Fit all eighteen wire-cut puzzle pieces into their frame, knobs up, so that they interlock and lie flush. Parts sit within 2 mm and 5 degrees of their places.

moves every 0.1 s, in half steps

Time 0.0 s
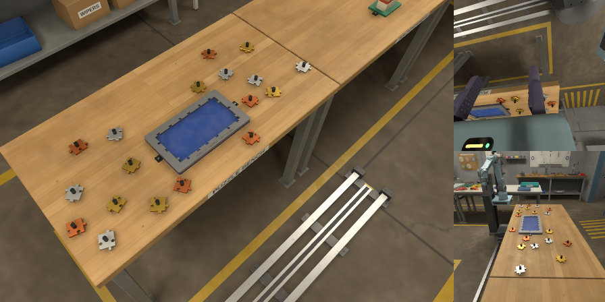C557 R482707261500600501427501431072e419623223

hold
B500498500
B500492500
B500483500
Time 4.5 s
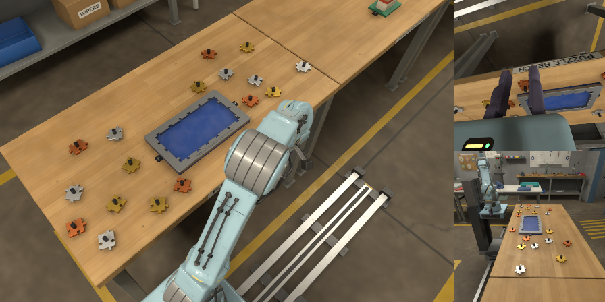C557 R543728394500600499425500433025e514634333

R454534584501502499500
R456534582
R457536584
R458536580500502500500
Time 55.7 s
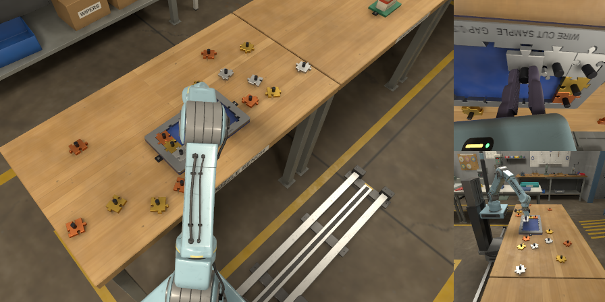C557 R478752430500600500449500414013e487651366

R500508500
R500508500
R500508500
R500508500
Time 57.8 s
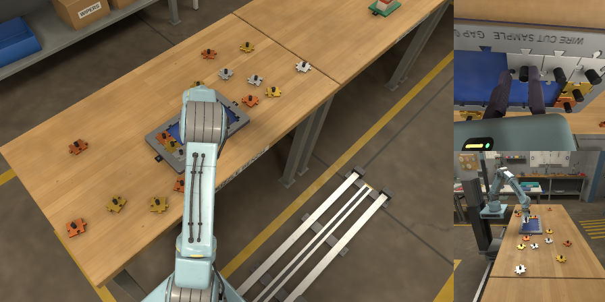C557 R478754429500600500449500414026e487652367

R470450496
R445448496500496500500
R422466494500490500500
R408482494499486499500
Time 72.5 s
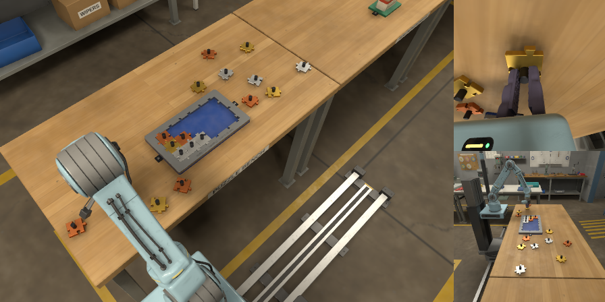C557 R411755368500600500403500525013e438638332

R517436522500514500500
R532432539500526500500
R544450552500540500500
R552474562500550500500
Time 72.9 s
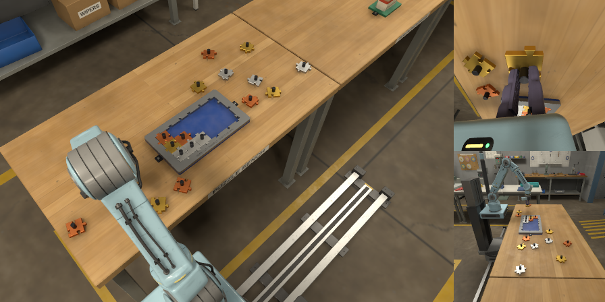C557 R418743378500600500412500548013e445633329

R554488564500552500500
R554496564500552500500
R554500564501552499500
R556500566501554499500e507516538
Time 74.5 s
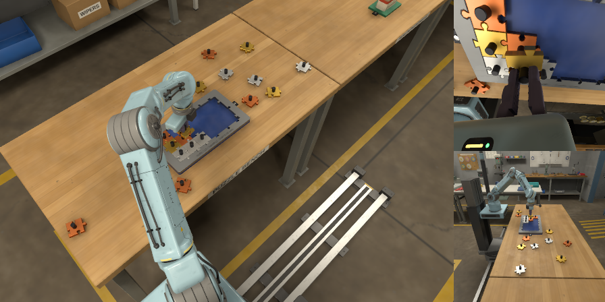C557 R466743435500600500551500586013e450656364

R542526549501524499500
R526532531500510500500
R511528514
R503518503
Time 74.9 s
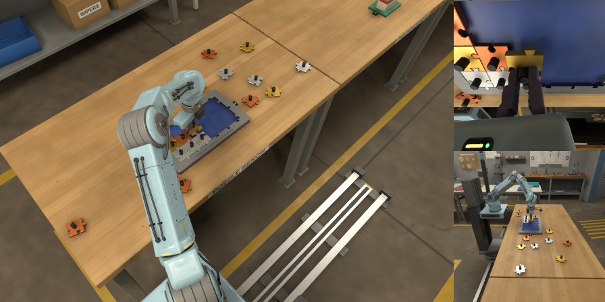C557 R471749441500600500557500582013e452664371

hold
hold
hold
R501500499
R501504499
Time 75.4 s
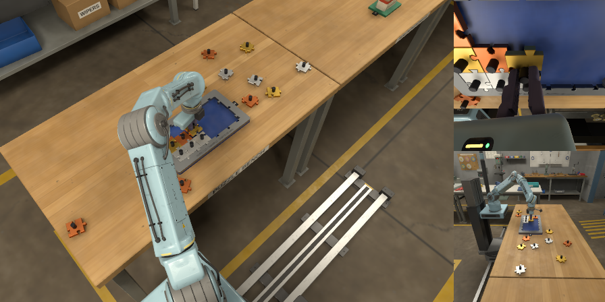C557 R471750441500600500557500582013e452664371

R500508500
R500508500
R500508500
R500508500
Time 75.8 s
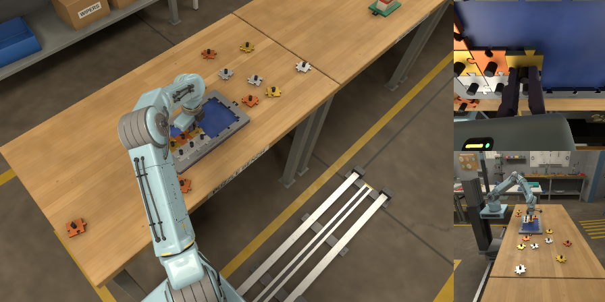C557 R471752441500600500557500582013e452665372

R500508500
R501510499
R501510499
R500508500
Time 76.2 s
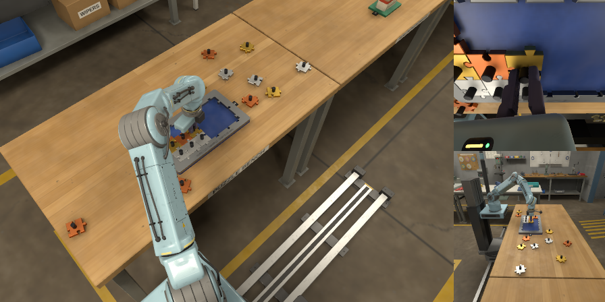C557 R471754441500600500557500582013e452666373

R500506500
hold
hold
R501502499500498500513
hold
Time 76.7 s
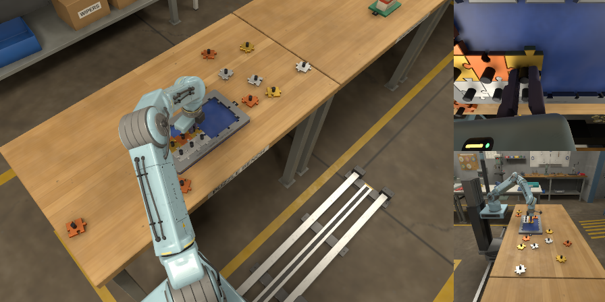C557 R471755441500600500557500582014e452666373

R500502500500500500500
hold
R500494500
R503480503
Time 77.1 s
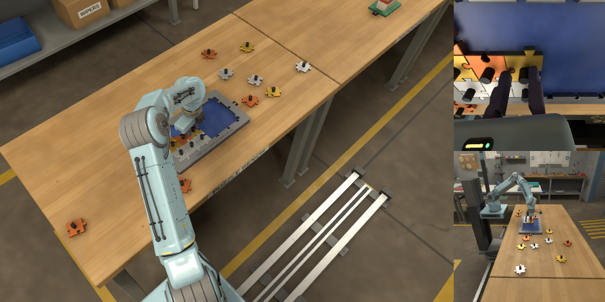C557 R471755441500600500557500582026e452666373

R496462499500498500500
R479448479500496500500
R459446459500490500500
R443464444500482500500
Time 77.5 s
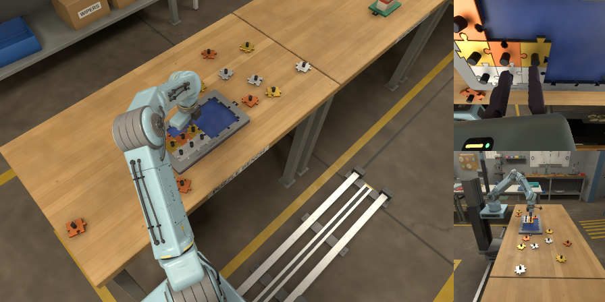C557 R467745437500600500553500585026e450659367

R436484437499474499500
R434496433499472499500
R433498431500470500500
R434498433499470501500
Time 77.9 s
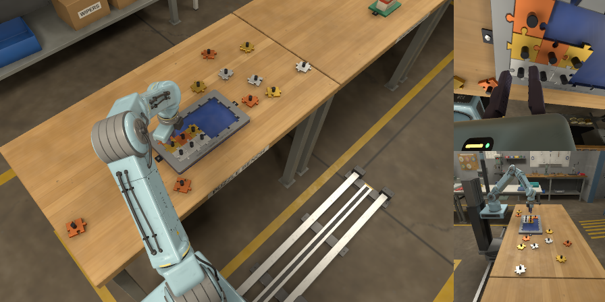C557 R453743422500600500535499594026e444650354

R434498436499472501500
R434500436500472500500
R434500433500472500500e490474453
R436500434500472500500
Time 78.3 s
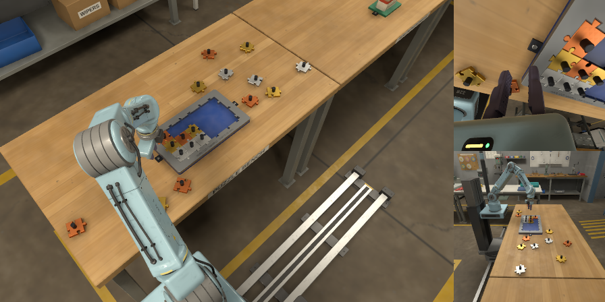C557 R438743408500600500513500599026e441643344

R436498434499470499500
R433498434497472500500
R434500436499472501500
R436500434500472500500
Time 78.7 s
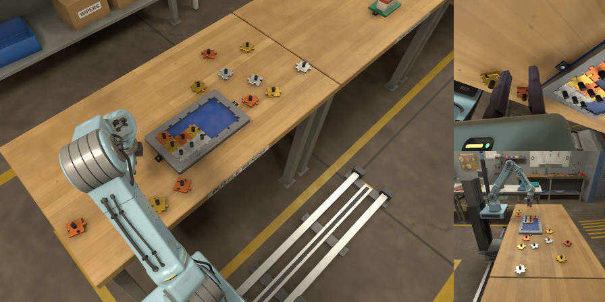C557 R424743393500600500491500600026e438639334

R434500433500470500500
R434500433500470500500
R433500434500472500500
R433500434500472500500
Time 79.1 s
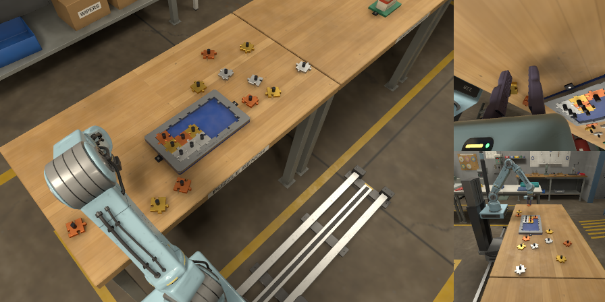C557 R410743378500600500470500595026e434637325

R434500433499470501500
R434500433499470501500
R436500434500474500500
R433502431500476500500
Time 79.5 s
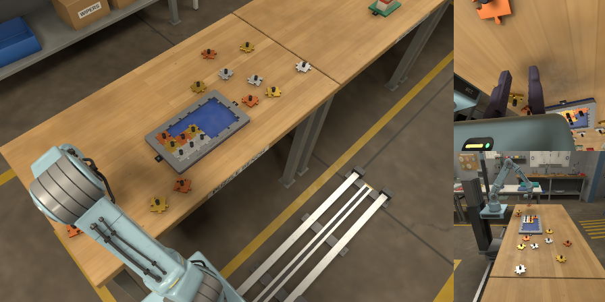C557 R395743364500600500449500586026e431636317

R437506436500482500500
R446512447500490500500
R460514461
R479516476
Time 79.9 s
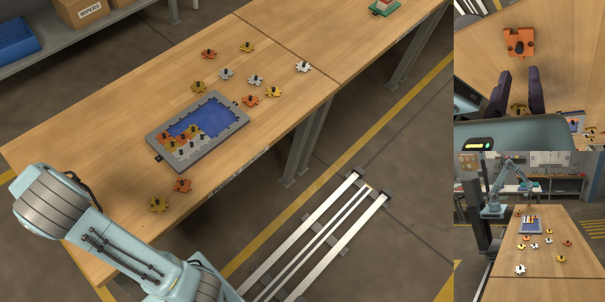C557 R384745352500600500442500581026e425638312

R490514490
hold
hold
hold
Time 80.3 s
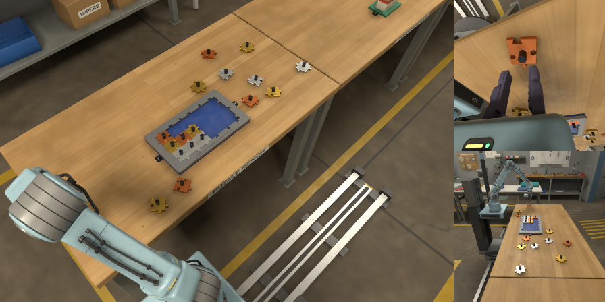C557 R382747350500600500442500582026e424639311

R500508497
R499516496
R499526499
R500532500
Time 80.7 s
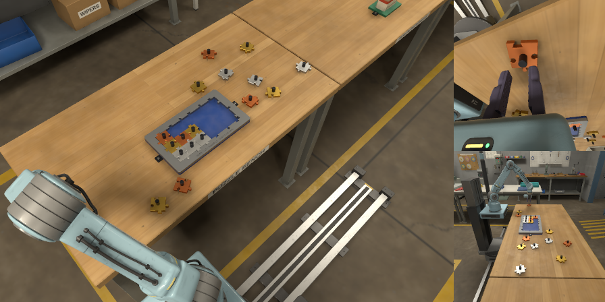C557 R382750350500600500442500582026e422640312

R500534497
R501530496
R504522496
R504512496500500500474
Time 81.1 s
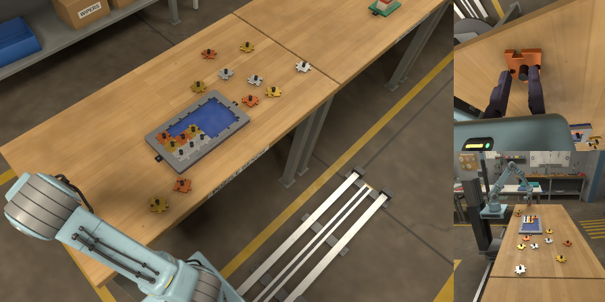C557 R383757349500600500442500582026e419643314

R503506497
hold
hold
hold
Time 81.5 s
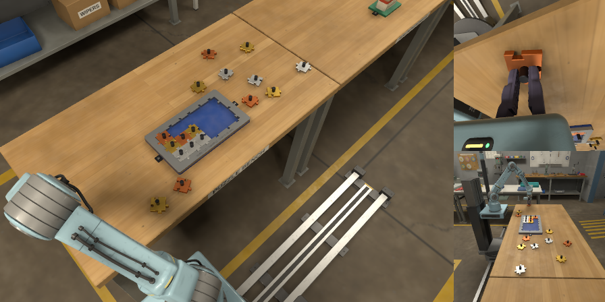C557 R383757349500600500442500582013e419643314

hold
R500498500
R500484500
R501466504
R513444518500494500500
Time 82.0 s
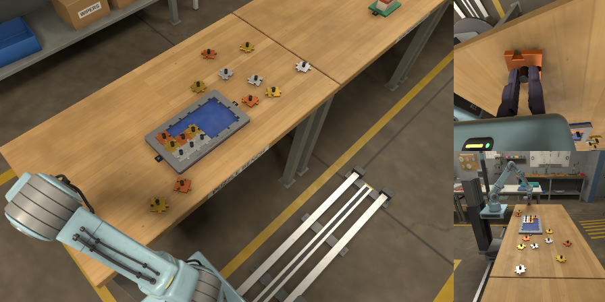C557 R383754349500600500442500582013e421642313

R527430535500486500500
R544442555500474500500
R553466569500464500500
R557486576499460499500
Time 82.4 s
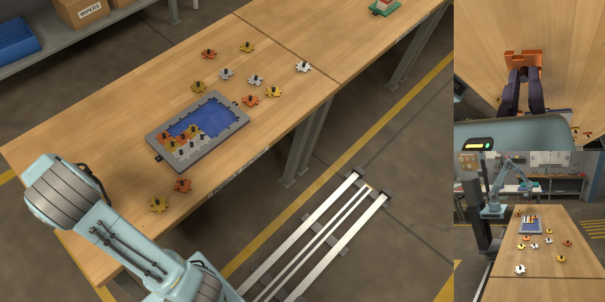C557 R392743360500600500428500569013e431636317

R560494573499456499500
R560500573500454500500
R560500573499456501500
R562498574500456500500
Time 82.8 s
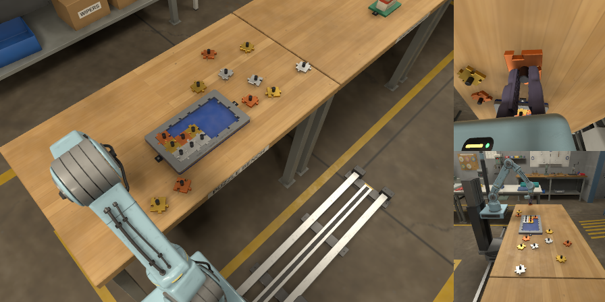C557 R405742376500600500409500541013e438636328

R560498576500456500500
R560498573500454500500
R560500573500454500500
R560500573500456500500
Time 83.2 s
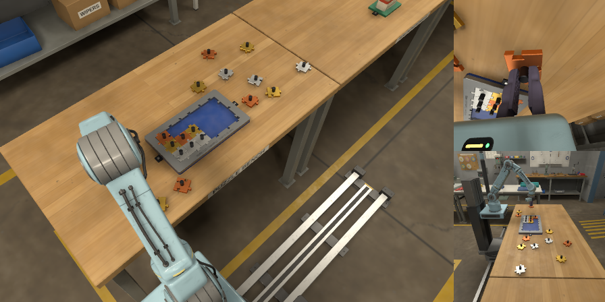C557 R418742393500600500400500507013e446638339

R559500574500456500500
R560498573500456500500
R560498573500456500500
R559498574500456500500
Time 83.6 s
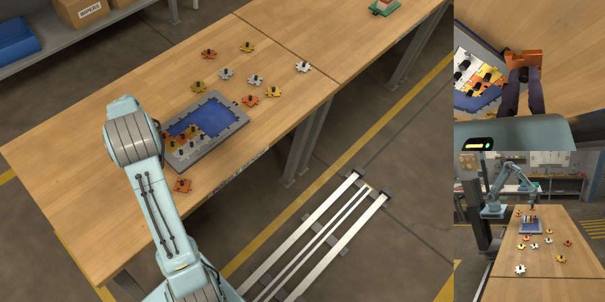C557 R431742409500600500404500474013e455642350

R560500573501456501500
R562500574501454501500
R562500574500454500500
R560500573500456500500
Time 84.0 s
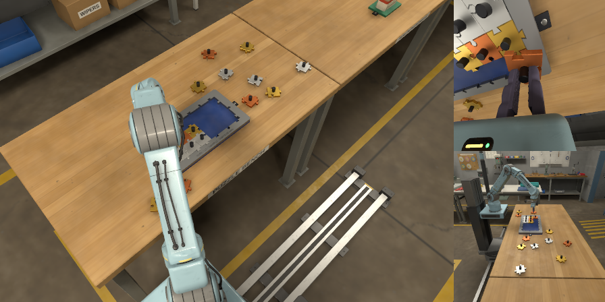C557 R444742426500600500418500442013e464648361

R562500574500456500500
R560504573500462500500
R557510570501470501500
R546522556501482501500
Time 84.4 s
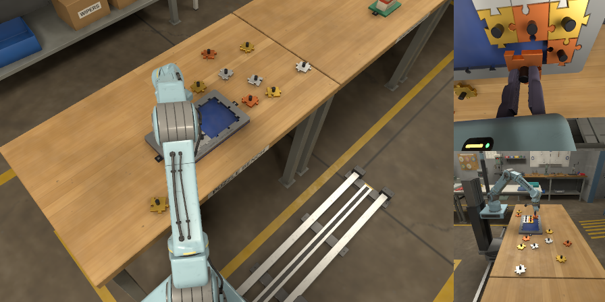C557 R457743442500600500438500421013e472657371

R532532539
R513530518500498500500
R504520504
R501510499
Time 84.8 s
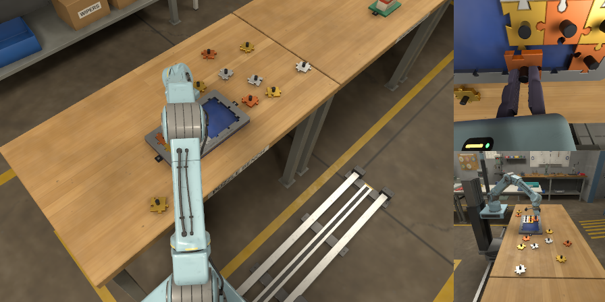C557 R462749447500600500441500419013e475664376

hold
R500498500
hold
hold
R497502500
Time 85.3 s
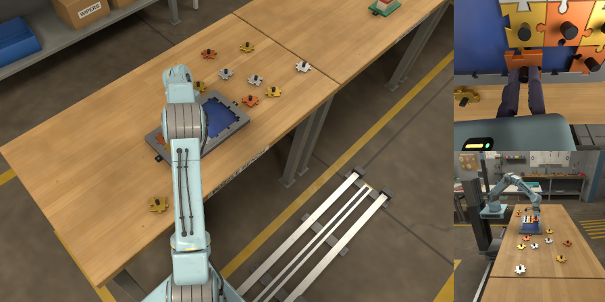C557 R462750447500600500441500419013e475664376

R494506500500502500500
R496508499
R499508499
R500508500
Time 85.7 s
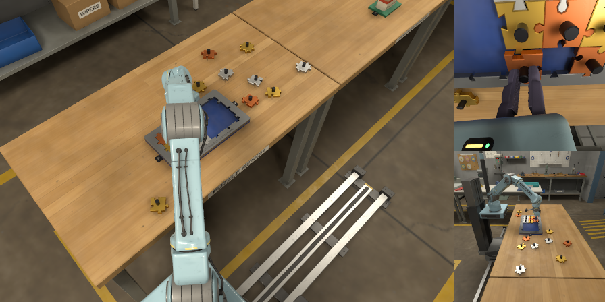C557 R461752447500600500440500420013e474665377

R500508500
R500508500
R500508500
R500508500
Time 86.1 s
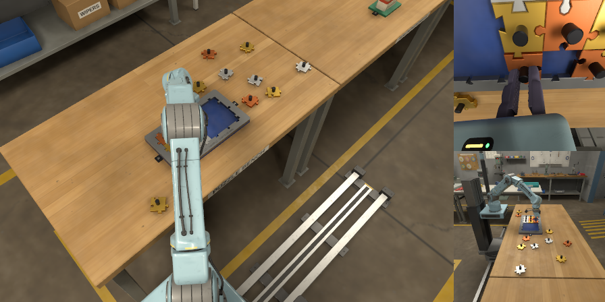C557 R461754447500600499440499420013e474666377

R500508500
hold
hold
R500498500
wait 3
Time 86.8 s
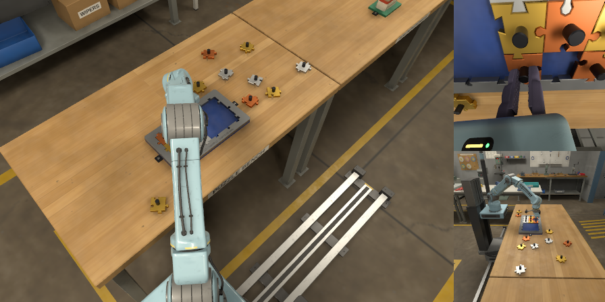C557 R461755447500600500440500420013e474666377

R500500500500500500513
hold
hold
hold
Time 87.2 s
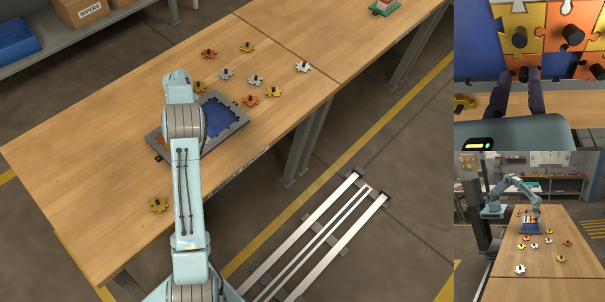C557 R461755447500600500440500420026e474666377

R500496500
R497486497
R496470496
R497452497
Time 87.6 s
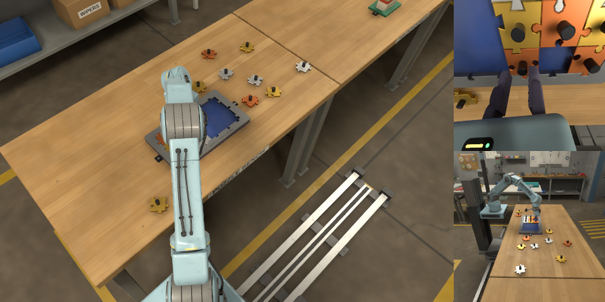C557 R460750447500600500440500420026e474664376

R500446500
R500456500
R500476500
R500490500
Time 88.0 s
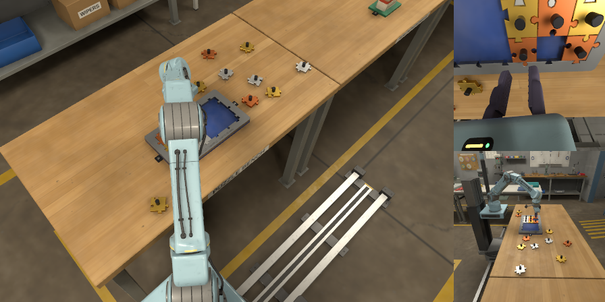C557 R460742447500600500440500420026e474661374

hold
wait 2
B500498500
B500492500
B500485500
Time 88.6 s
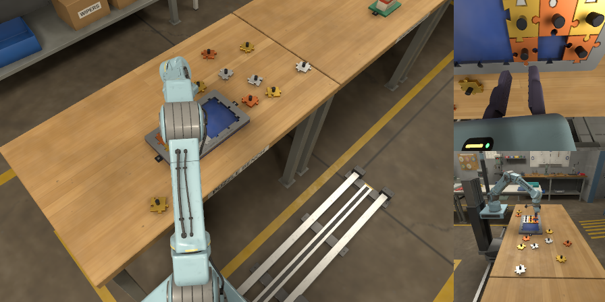C557 R461742447500600500440500420026e475660374

B499479500
B499473500
B500467500
B500461499
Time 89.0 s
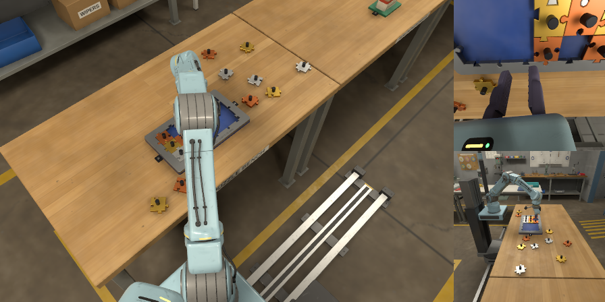C557 R470742455500600500440500420026e483660382

B500456499
B500451500
B499447500
B499443500
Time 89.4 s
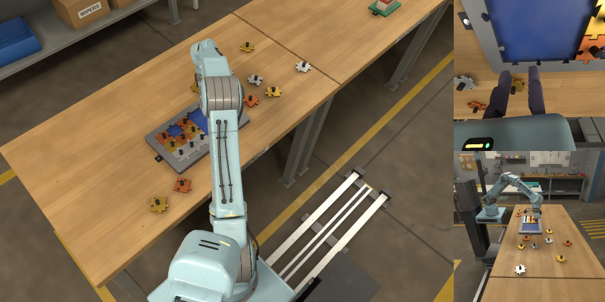C557 R485742470500600500440500420026e499660397

B500440499
B500436499
B500434499
B500433500
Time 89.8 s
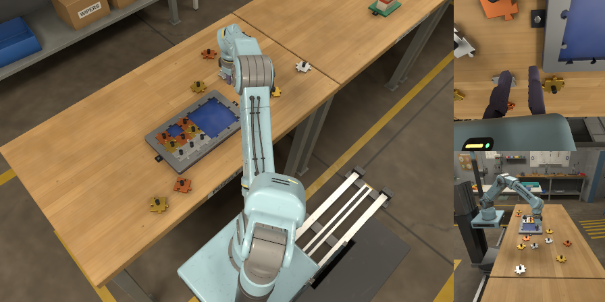C557 R506742489500600500440500420026e520660416

B500432500
B500431500
B499430499
B499431499
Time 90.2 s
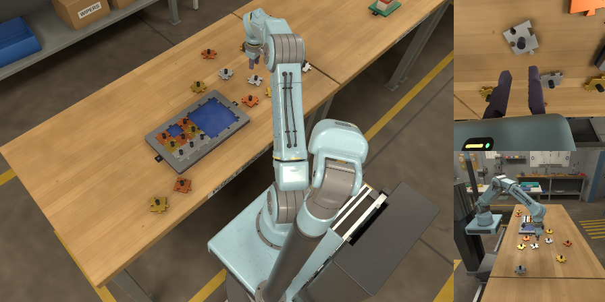C557 R528742510500600500440499420026e542660436

B500431499
B500434500
B500435500
B500438499
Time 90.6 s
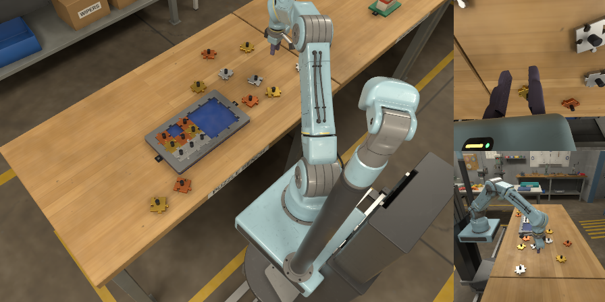C557 R550742530500600500440499420026e564660457

B500442499
B500445500
B500449500
B500454500
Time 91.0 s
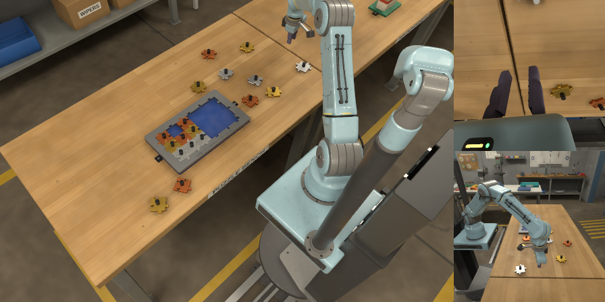C557 R568742547500600500440499420026e581660474

B500460500
B500465500
B500471499
R500500500 B500477499
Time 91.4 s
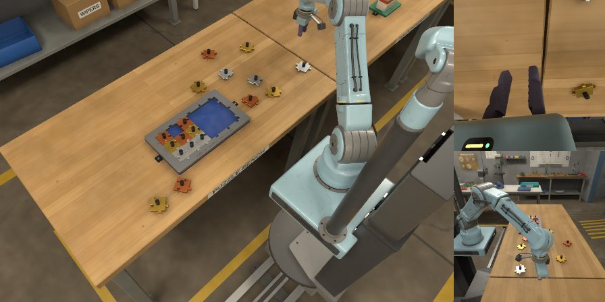C557 R580742558500600500440499420026e593660484

B500484500
B500490500
hold
hold
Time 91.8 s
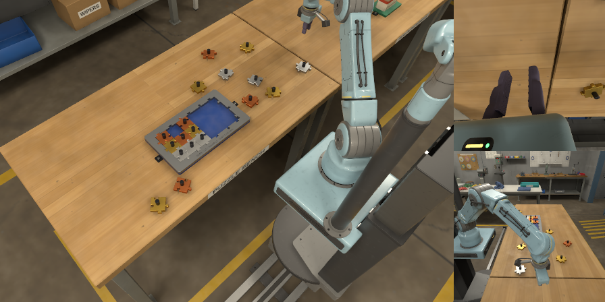C557 R584742561500600500440499420026e597661488

hold
hold
hold
R486500497
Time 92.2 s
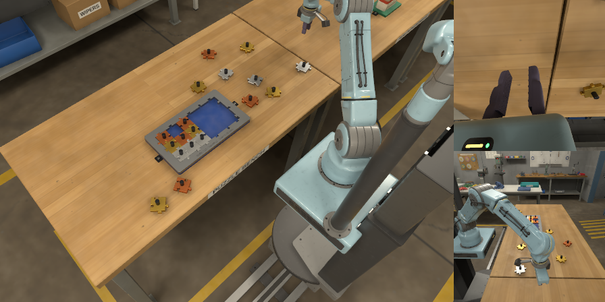C557 R583742561500600500439500420026e597661488

R469500497
R442502496
R422502494500502500500
R408502494
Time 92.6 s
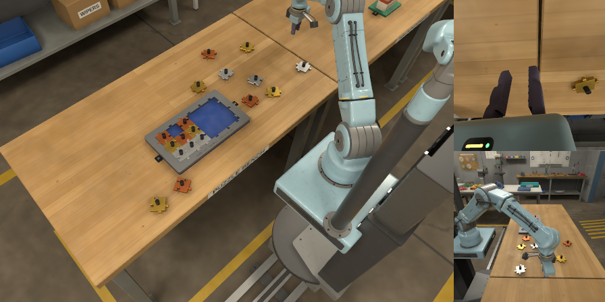C557 R569742560500600500439499421026e590661488

R407500492500502500500
R407502492500502500500
R404502493500502500500
R404502493501502499500
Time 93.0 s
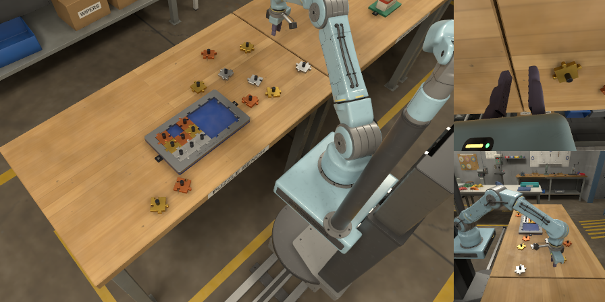C557 R549743558500600500438500422026e579665488

R405502491501502499500
R409506492500504500500
R414508494
R425512494
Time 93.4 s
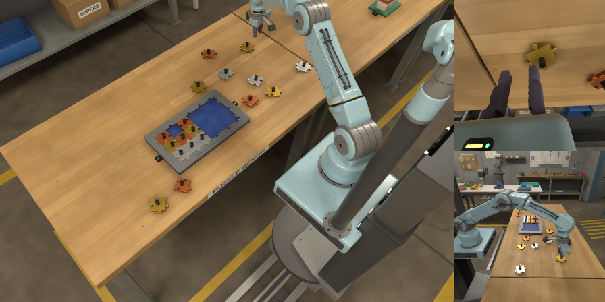C557 R529744556500600500436500423026e567671487

R442514494
R466516498
R483516500
hold
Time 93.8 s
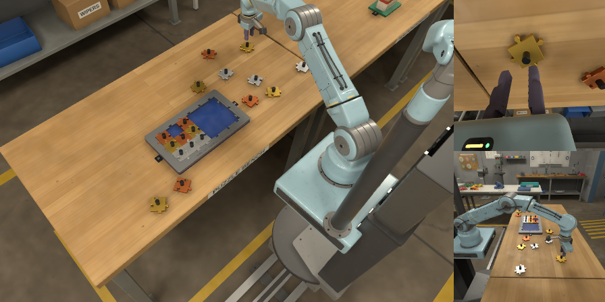C557 R522747556500600500436500423026e561676488

R499504499
hold
R500500500
R500500500
R499506499
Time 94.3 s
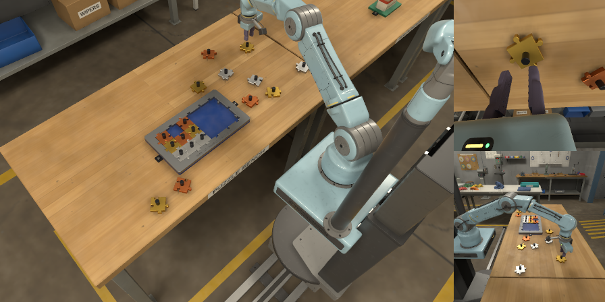C557 R522747556500600500436500423026e561676488

R497512494
R497522494
R499530496
R500534500
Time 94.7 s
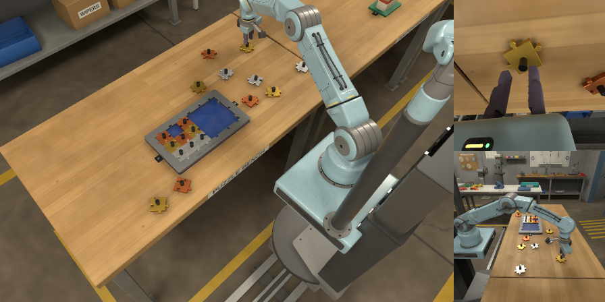C557 R522752555500600500436500423026e561677488

R503530503
R504520504
R503514503
R501506501
